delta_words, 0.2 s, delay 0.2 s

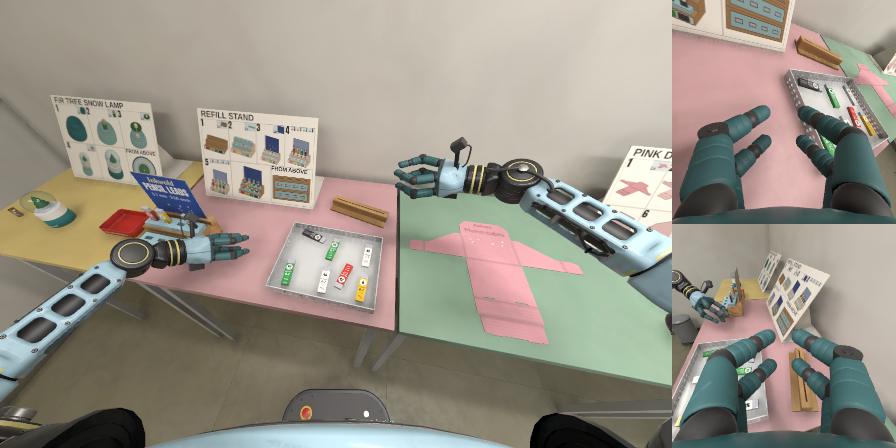R 162 336 443, -86 26 44, 44 -5 90, 16, tips 19 -16 131, 19 16 131, -19 16 132, -19 -16 131. L -265 505 361, 67 51 53, 74 -46 -49, 27, tips 19 22 131, 19 -22 131, -19 -22 131, -19 22 131. Base. Head 1 49. Camera 585, 0 76 65, 100 0 0

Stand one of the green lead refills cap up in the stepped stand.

R right 0 tipaway 0 open 1t500499500i500501500m500500500r500500500 L right 48 up 18 near 30 tipnear 18 cw 4 tipleft 10 open 1t500500500i500500500m500501500r500500500 B500500500
